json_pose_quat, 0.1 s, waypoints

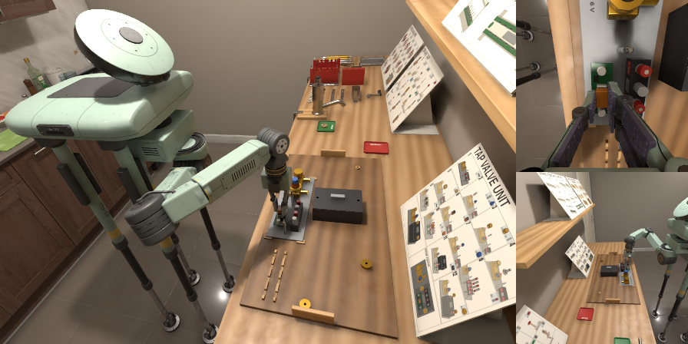R 537 -49 73, 1 0 -100, 100 -1 1, 15. Base. Camera 723 -694 727, -28 75 -60, 96 26 -12
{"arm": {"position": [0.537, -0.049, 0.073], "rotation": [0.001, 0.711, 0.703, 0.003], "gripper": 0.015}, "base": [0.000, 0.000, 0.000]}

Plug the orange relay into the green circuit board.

{"arm": {"position": [0.537, -0.049, 0.064], "rotation": [0.001, 0.711, 0.704, 0.002], "gripper": 0.009}, "base": [0.000, -0.001, 0.001]}
